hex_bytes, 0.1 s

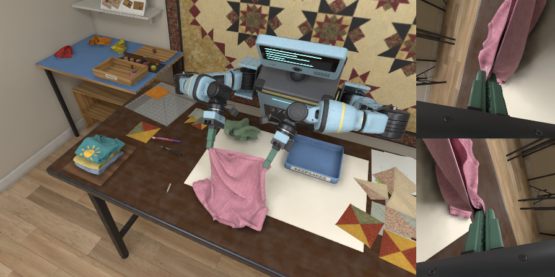R -1 715 741, -17 68 -72, -39 -72 -58, 3. L 198 717 642, -48 70 -53, 27 69 67, 3. Base. Camera 900, -1 68 74, 100 1 0

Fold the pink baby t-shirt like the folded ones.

7A37E47F580E7F97FEF2584A82980A7EC8067F1FFF800800800
